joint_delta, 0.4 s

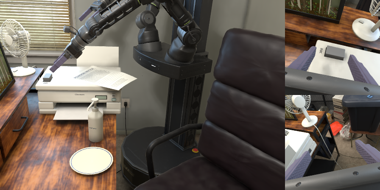R joints 13 -40 -20 144 12 23 128, 393 -379 358, 79 2 -61, -1 -100 -4, 110. L joints -17 42 -7 88 10 12 147, 722 12 232, 61 -36 -71, -50 -87 1, 80. Torso joints 580. Camera 1087 1202 656, -54 -73 -42, -82 57 5

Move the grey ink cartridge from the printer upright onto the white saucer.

R499500499500500501499500 L502546501461505490499500
